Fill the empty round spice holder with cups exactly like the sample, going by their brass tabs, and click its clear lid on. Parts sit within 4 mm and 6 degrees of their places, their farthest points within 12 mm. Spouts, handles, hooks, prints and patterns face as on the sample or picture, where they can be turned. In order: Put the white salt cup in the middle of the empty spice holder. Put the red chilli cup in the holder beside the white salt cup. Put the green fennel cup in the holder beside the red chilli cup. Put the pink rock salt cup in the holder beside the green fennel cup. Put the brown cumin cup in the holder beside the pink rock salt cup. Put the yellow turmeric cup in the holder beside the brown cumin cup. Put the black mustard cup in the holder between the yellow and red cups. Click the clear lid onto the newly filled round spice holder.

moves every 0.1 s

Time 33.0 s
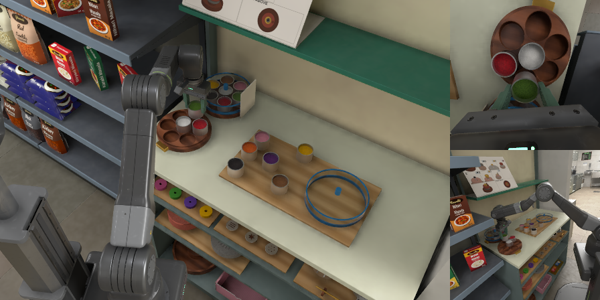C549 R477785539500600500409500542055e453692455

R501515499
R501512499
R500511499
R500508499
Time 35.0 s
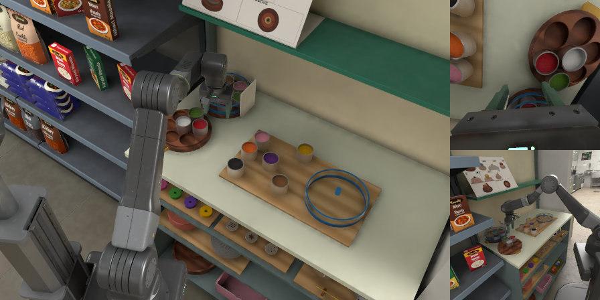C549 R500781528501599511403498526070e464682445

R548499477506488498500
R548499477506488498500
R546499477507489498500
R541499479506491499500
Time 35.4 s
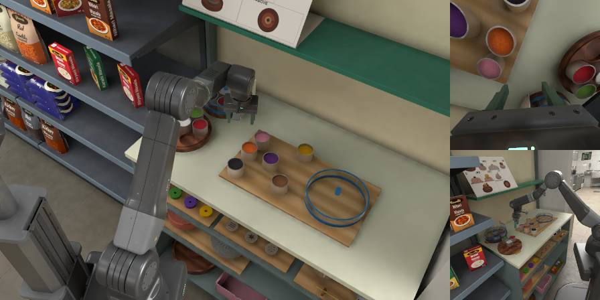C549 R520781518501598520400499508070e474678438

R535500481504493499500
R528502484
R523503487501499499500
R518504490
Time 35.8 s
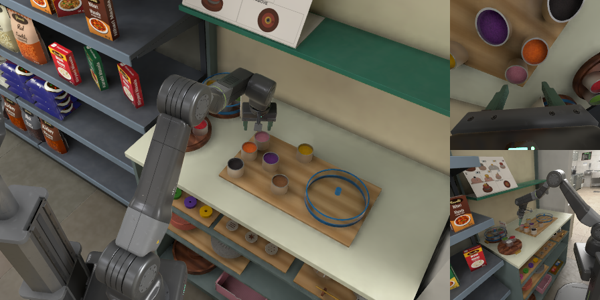C549 R533781511500597524400500502070e481678435

R513504492
R507504496
R502504498
hold
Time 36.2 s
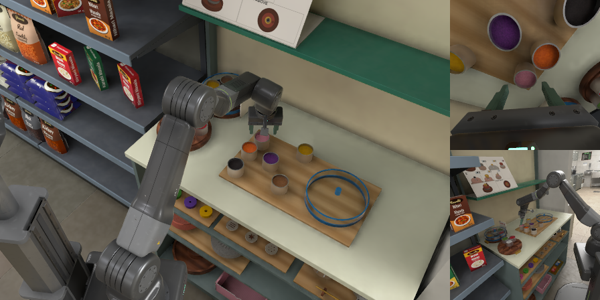C549 R537784510500597525400500502070e484679435

R499500499
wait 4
R499499499
hold
hold
R499504499
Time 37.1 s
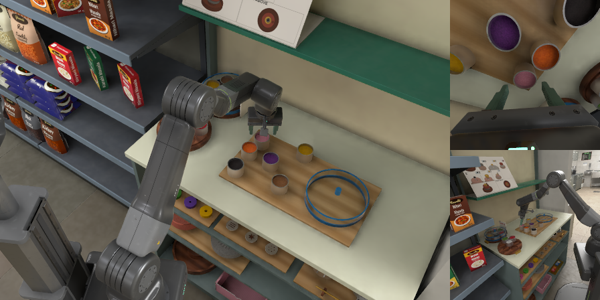C549 R537784510501597524400500502070e484679435

R499510499
R499516499
R499519499
R499516499
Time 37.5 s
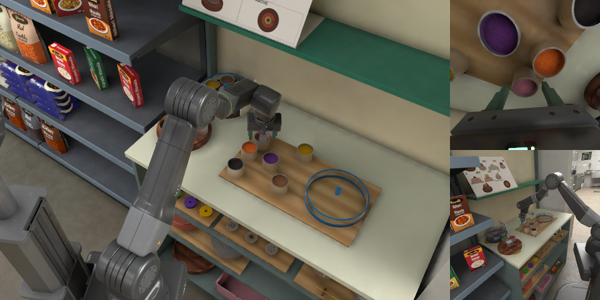C549 R537791509500597524400500502070e485682437

R500509499500500500500
R500504499
hold
hold
R499498499500500500481
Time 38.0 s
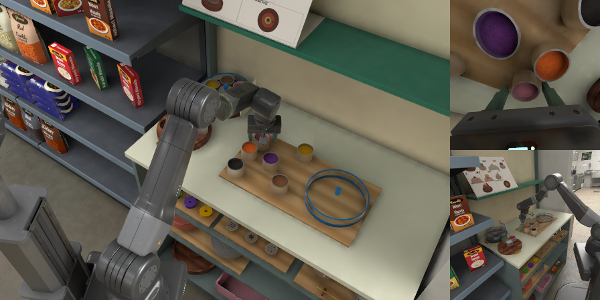C549 R537793509500597524400500502070e486683438

hold
hold
hold
hold
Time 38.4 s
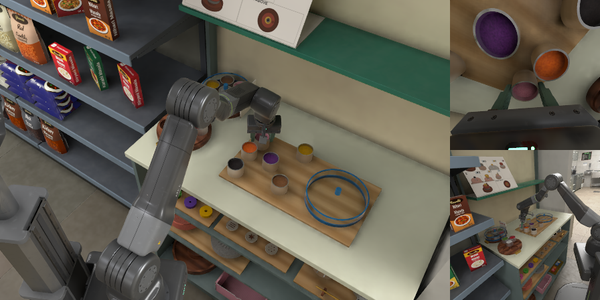C549 R537793509500597524400500502055e485683438

hold
R500499499500500500495
R500495499
R499488500
R498478500
R496471501
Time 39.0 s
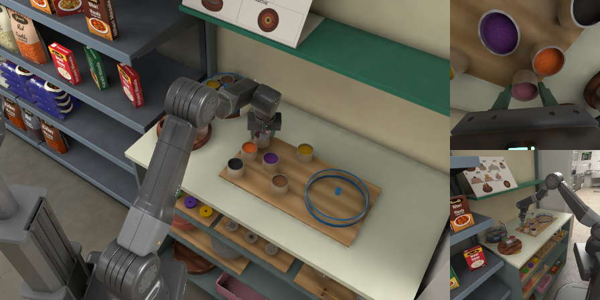C549 R536789510500597524400500502055e484681437

R487469504500498500500
R475472510500495500500
R462479516500490500500
R454486519500486500500
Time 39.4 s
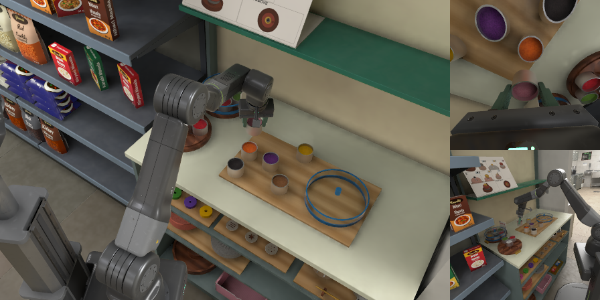C549 R527777514498597524400500494055e478676435

R450492521500485500500
R450495521500484500500
R450498521500484500500
R450499520501484501500
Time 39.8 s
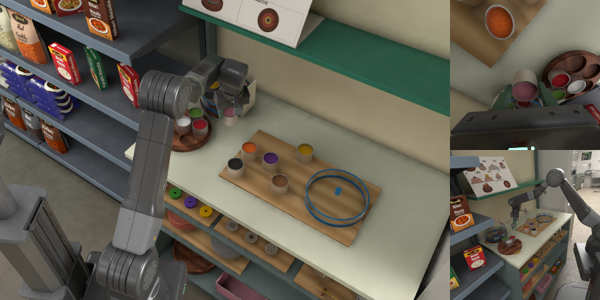C549 R505775523493597522404500471055e468676438

R450499520501484501500
R450499520500484500500
R451499521500484500500
R452500520500484500500
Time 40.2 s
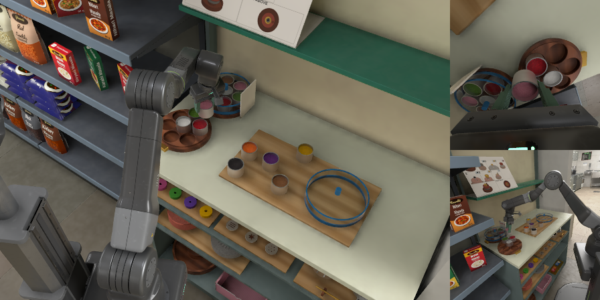C549 R484775533488597520414500449055e460678443

R457500518500488500500
R463501515500492500500
R470502512501495501500
R476502509
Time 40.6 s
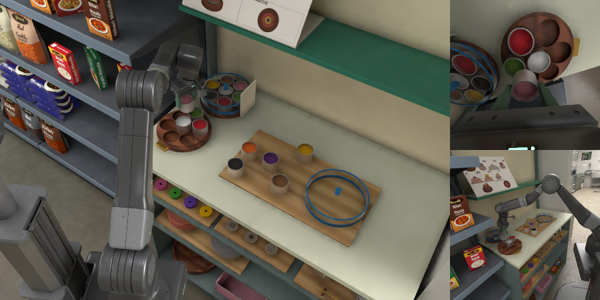C549 R467776540485597518422500437055e452682447

R482502507
R487504505
R493505503
R498504500
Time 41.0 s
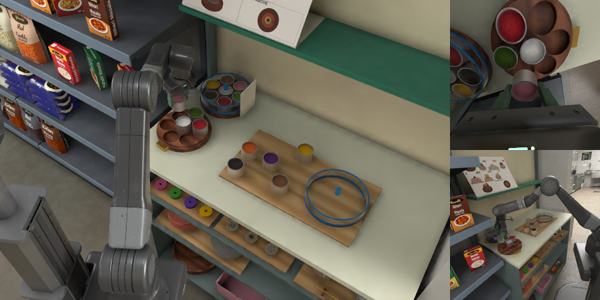C549 R461778543485597519423500437055e450683449

hold
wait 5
R501499499
hold
hold
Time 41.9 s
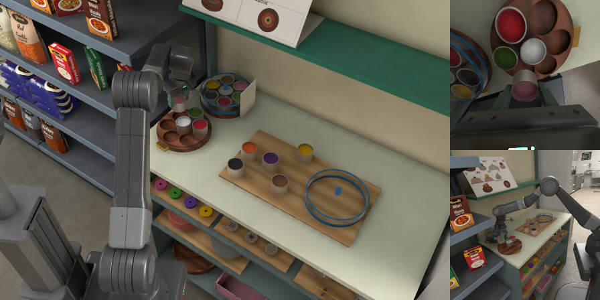C549 R461779543485597519422500437055e450684449

hold
R501503499
R500509499
R500516499
R500519499
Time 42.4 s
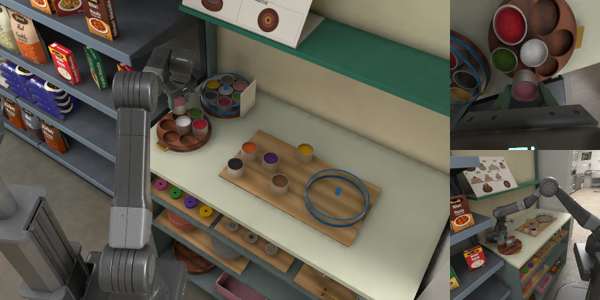C549 R461783543485597519422500437055e450685450

R501518499
R501515499
R500512499
R500511498
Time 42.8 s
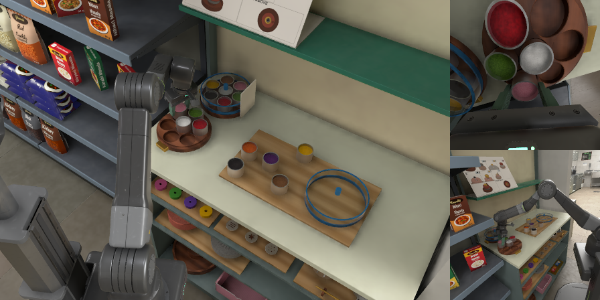C549 R461790543485597519422500437055e450688452

R500508499
R501505499500500500510
R501501499500500500507
hold
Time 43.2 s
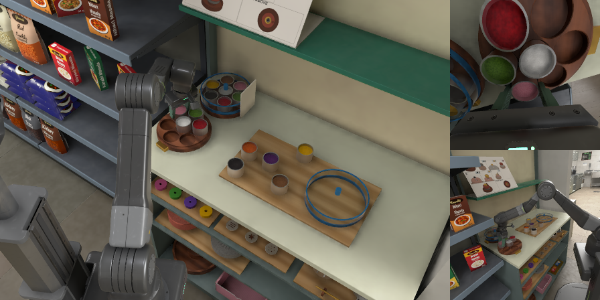C549 R461793543485597519423500437055e450689453

hold
hold
R500499499
R500498499
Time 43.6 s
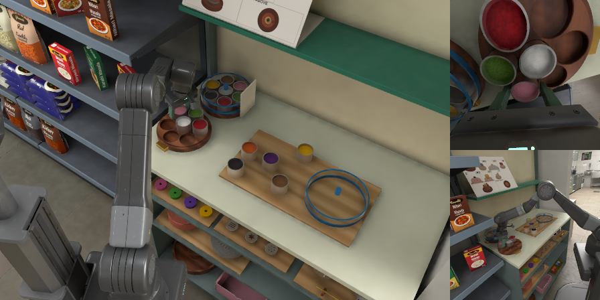C549 R461793543485597518422500437062e450689453

R500494499
R501488498
R503480497
R506475494500501500500
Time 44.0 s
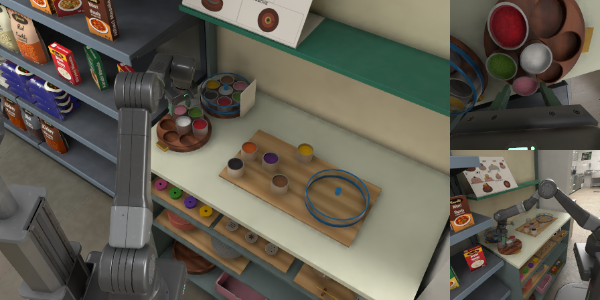C549 R462787542485597519422500437062e450687452

R517478484498503500500
R528484474497506500500
R536490467494511499500
R538494463492514499508
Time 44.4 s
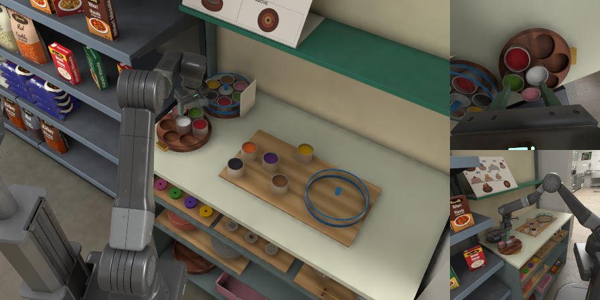C549 R474781531487598514415497447062e454680445

R539498463491516499500
R539499463490517499500
R538500464490517499500
R537500463490517499500
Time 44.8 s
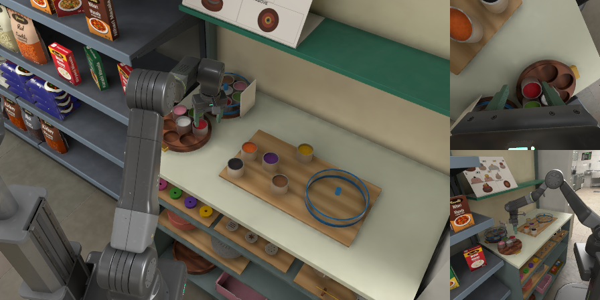C549 R490781515490600503405492471070e461676440

R538499463491517499500
R538499464491517499500
R537500463490517499500
R537500464490517499500
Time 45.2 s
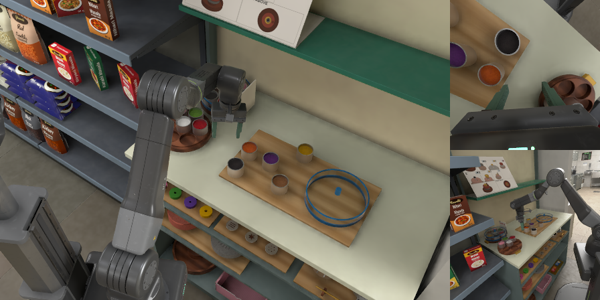C549 R507781500491599491400491497070e469675437

R537499464490517499500
R536499463490517499500
R536499464491517499500
R536499464491517499500
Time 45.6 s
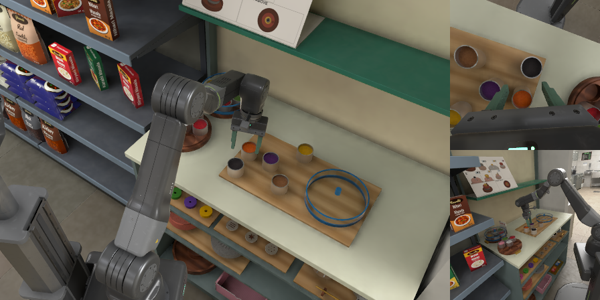C549 R523780484488597480403493524070e478676434

R537499463490517498500
R536499463491516498500
R534500465493513499500
R533501468494509500500
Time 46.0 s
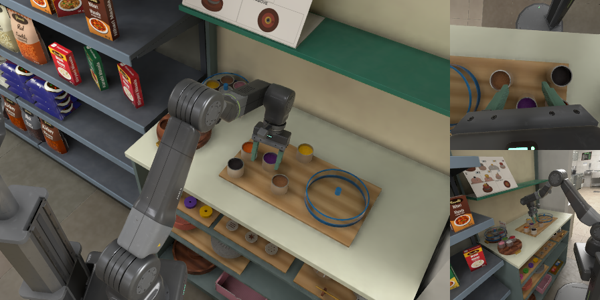C549 R538780469484595472411499545070e488678431

R528502473496505500500
R522502478
R516502483500501499500
R512504488
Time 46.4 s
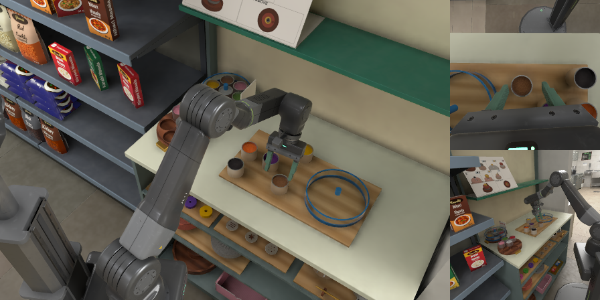C549 R547782461483594470413500548070e494680428

R507505493
R502505497
hold
hold
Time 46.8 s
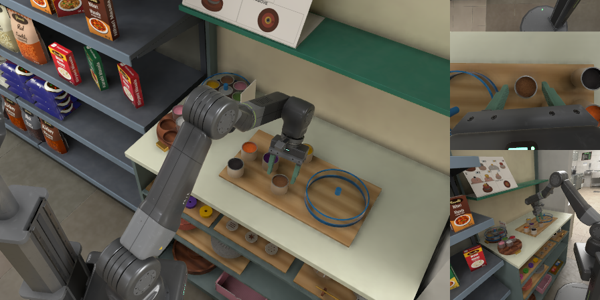C549 R549784459483594470412500548070e496681428

hold
hold
hold
R498499500
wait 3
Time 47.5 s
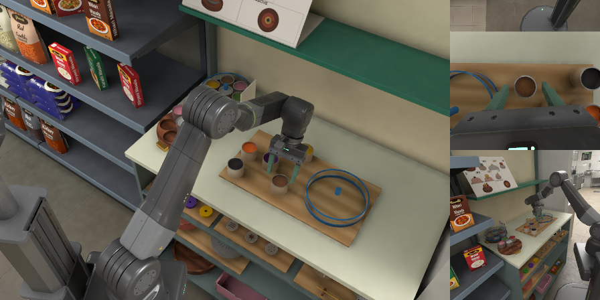C549 R548784460483594470412500548070e496680428

R499505499
R499511498
R499517498
R499519499
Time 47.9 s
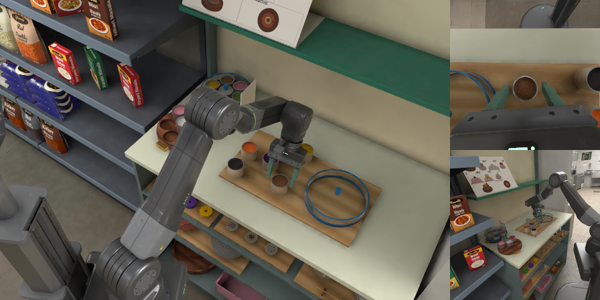C549 R548789459483594470412500548070e497682429

R499516499
R499510499
hold
hold
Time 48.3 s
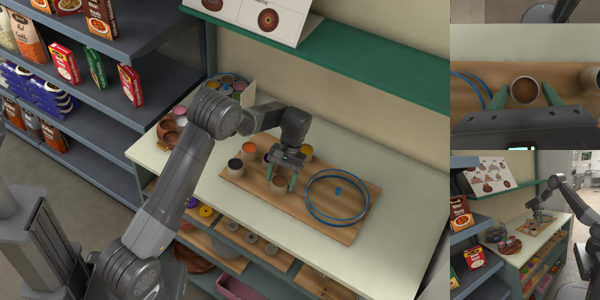C549 R548793459483594470412500548070e498684431

R499499500500500500481
hold
hold
hold
hold
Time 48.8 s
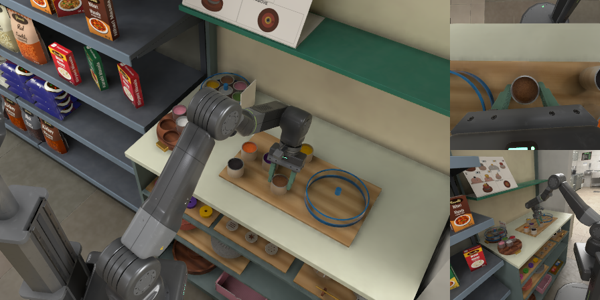C549 R548793460483594470412500548055e498685431

hold
R499498499
R499494499500500500495
R499487499
R496476502
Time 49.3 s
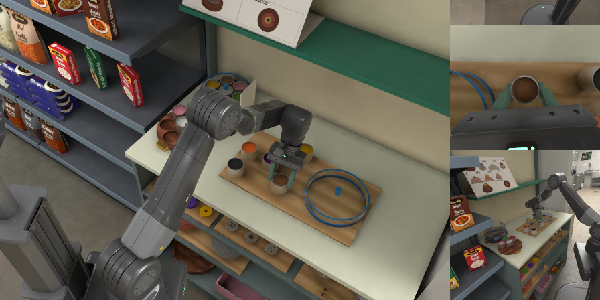C549 R548791460483594470412500548055e498683430

R490468505
R478467514500502500500
R466472523500505500500
R458481529500509500500
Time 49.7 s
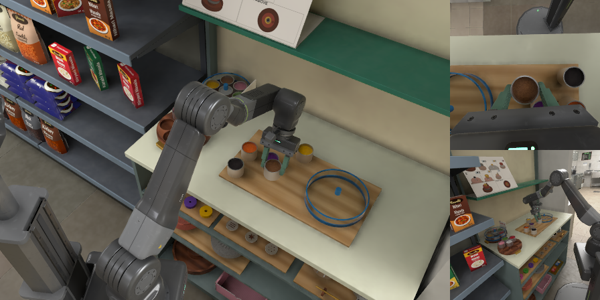C549 R540778466483594470414500551055e490677429

R453488532500512500500
R452494533500514500500
R452498533500514501500
R452499533501514501500
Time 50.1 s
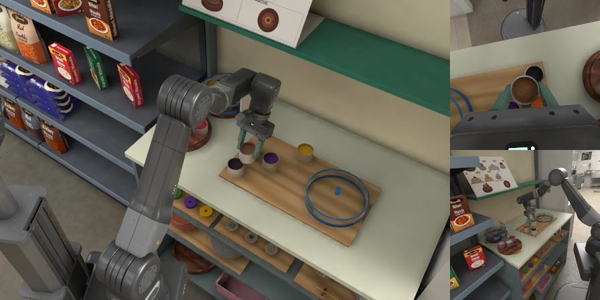C549 R520775480477594474426501567055e481676433

R452499533501515500500
R452499533501515500500
R452500534500514501500
R452500534500514501500
